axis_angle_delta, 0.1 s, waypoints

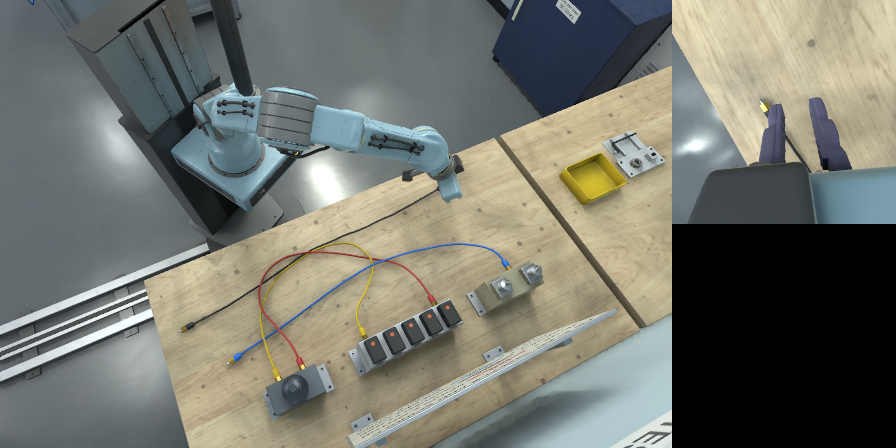R 635 211 95, 42 38 -82, 68 -73 1, 23. Camera 688 -394 975, -24 35 -91, 82 58 1

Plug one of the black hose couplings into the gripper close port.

position: -3.5 1.4 -3.0; rotation: 0.00 0.04 1.00 17.0
